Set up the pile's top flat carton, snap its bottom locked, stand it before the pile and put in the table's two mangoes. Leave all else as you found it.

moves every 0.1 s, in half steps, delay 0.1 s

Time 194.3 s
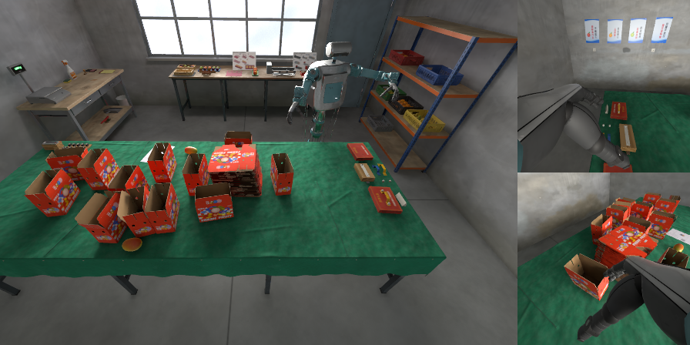C542 R581706629542579454410530469096t515488623i521604625m504606625e603703714 L784688696442573465458510590096t515512623i521394624m504394625e815679803

B503541477
B503546474
B504551472
B505556469
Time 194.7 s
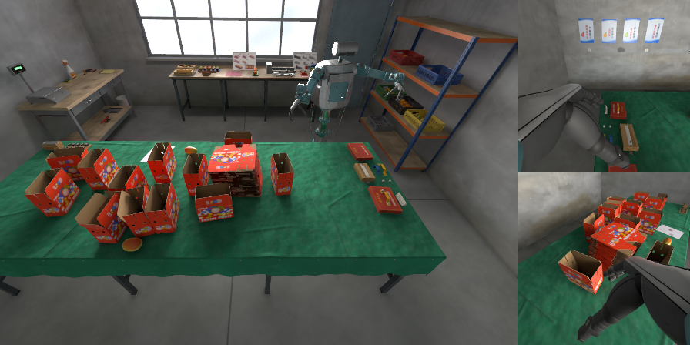C542 R587706642538579451408530475096t515488623i521604625m504606625e614703725 L794688694439573470465510593096t515512623i521394624m504394625e831679799

B505560467
B505563465
B505566463
B506568462
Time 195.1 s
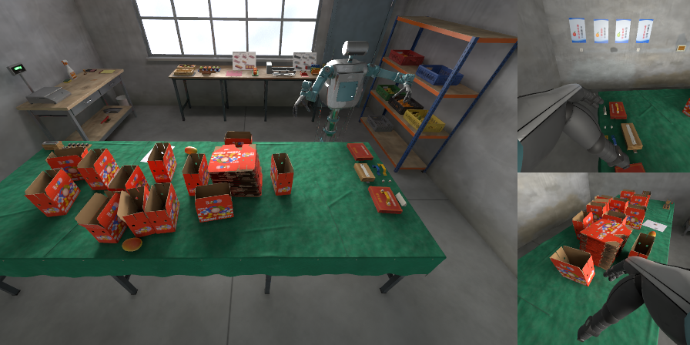C542 R597706660533579448406530485096t515488623i521604625m504606625e632703739 L808688690436573476475510596096t515512623i521394624m504394625e856679791

B506569461
B506570461
B506570461
B506570461
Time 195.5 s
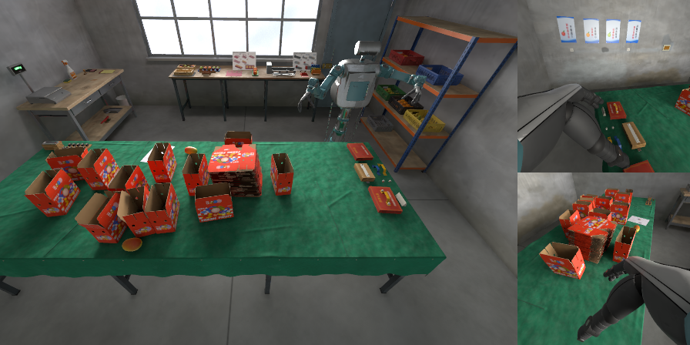C542 R610706679526579444405530497096t515488623i521604625m504606625e654703754 L824688683434573484487510599096t515512623i521394624m504394625e883679778

B506568462
B506566463
B506564465
B505560467
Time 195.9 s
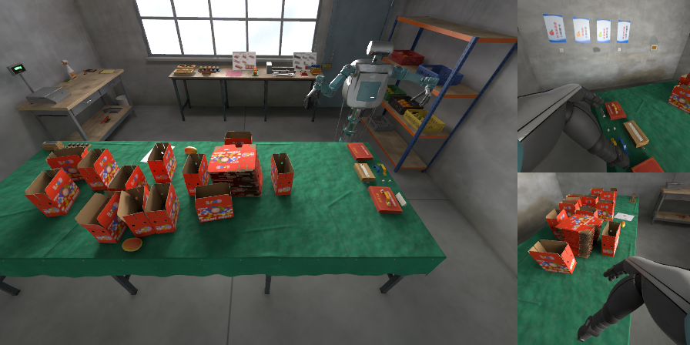C542 R626705696520579441405530508096t515488623i521604625m504606625e678703765 L838688675432573492499510600096t515512623i521394624m504394625e908679762

B504556469
B504552471
B504547474
B503541477
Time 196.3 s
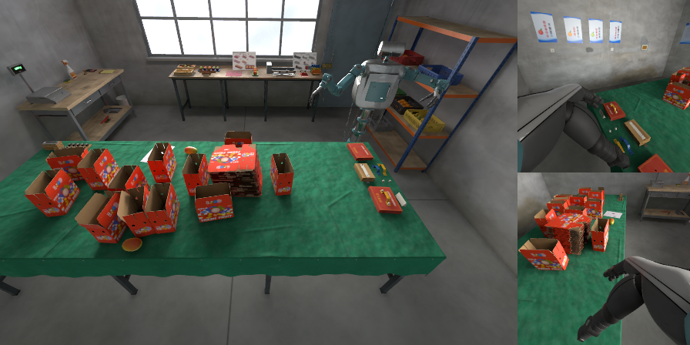C542 R640705709514579440406530517096t515488623i521604625m504606625e699703772 L849688667432573498508510599096t515512623i521394624m504394625e927679746

B502535480
B502529483
B501523487
B501516492
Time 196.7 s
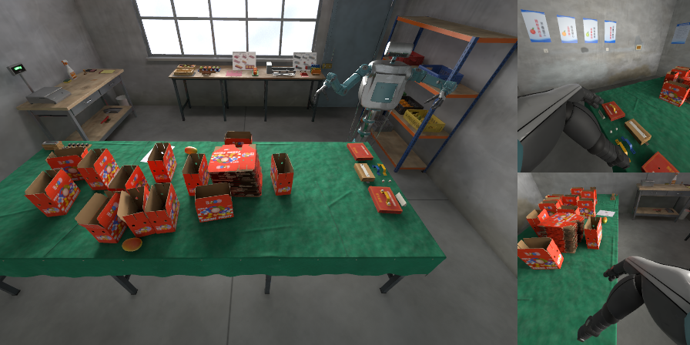C542 R648705716510579439407530522096t515488623i521604625m504606625e712703776 L855688662432573502514510599096t515512623i521394624m504394625e939679735

B501509496
B501504497
B502507493
B504516486
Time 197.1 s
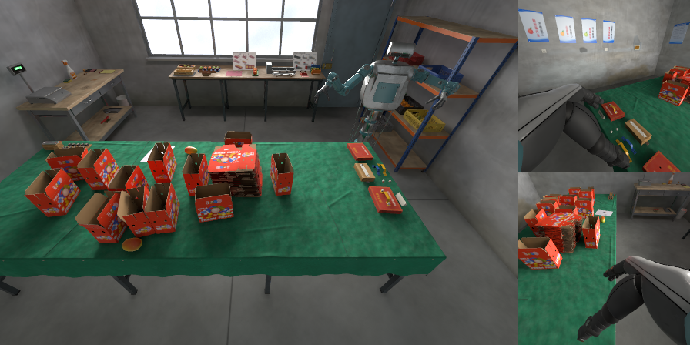C542 R650706717509579439408530524096t515488623i521604625m504606625e717703776 L856688660432573504515510598096t515512623i521394624m504394625e942679732

B507527477
B510537469
B513545462
B516552457
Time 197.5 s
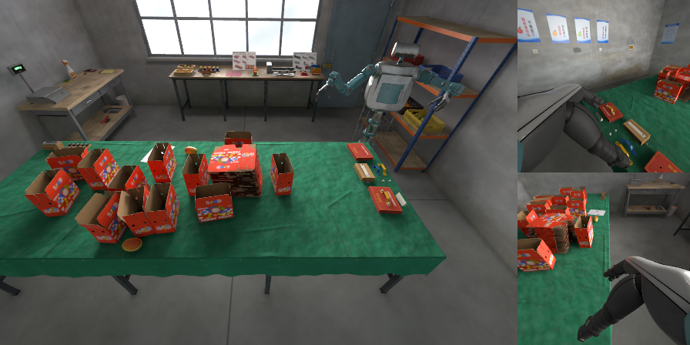C542 R656705725505579438410530531096t515488623i521604625m504606625e724703779 L857688652432573509523510597096t515512623i521394624m504394625e947679720

B518557452
B519560449
B519562447
B519562446
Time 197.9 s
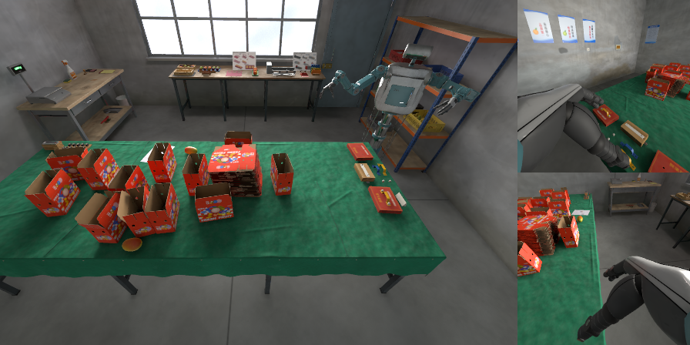C542 R668705738495579438415530544096t515488623i521604625m504606625e744703781 L856688636435573519537510592096t515512623i521394624m504394625e955679690

B519561446
B519559449
B518556453
B515550457
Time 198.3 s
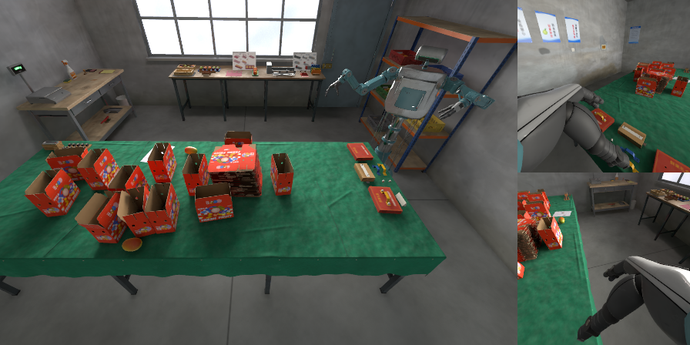C542 R683705751485579440424530557096t515488623i521604625m504606625e765703781 L852688619439573529552509585096t515512623i521394624m504394625e958679657

B513543463
B510535470
B507526477
B504516486
